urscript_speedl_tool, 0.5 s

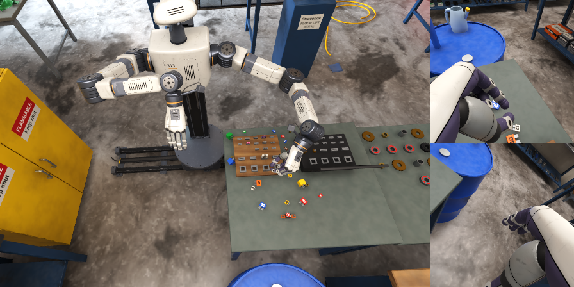R -159 799 509, 0 100 0, 5 0 -100, 96, tips 15 -12 123, 21 106 124, 4 106 125, -13 107 122, -28 104 102. L 212 935 418, -64 77 4, 6 0 100, 1, tips 16 -34 122, 17 -55 123, 6 -44 73, -10 -40 65, -21 -39 59. Base. Camera 2019, -3 86 50, 100 4 0

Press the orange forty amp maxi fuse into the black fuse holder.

speedl(in_tool([0.000, 0.000, 0.000, 0.00, 0.00, 0.00]), a=5) # right
rq_move(0) # right
set_thumb([0.000, 0.000, 0.000]) # right
set_index([0.000, 0.000, 0.000]) # right
set_middle([0.000, 0.000, 0.000]) # right
set_ring([0.000, 0.000, 0.000]) # right
set_little([0.000, 0.000, 0.000]) # right
speedl(in_tool([-0.086, -0.001, 0.103, 0.01, 0.00, -0.01]), a=5) # left
rq_move(229) # left
set_thumb([-0.002, 0.016, 0.006]) # left
set_index([-0.004, -0.022, 0.007]) # left
set_middle([0.000, 0.000, 0.002]) # left
set_ring([0.000, 0.000, 0.000]) # left
set_little([0.000, 0.000, 0.002]) # left
set_base([0.000, 0.000, 0.000])
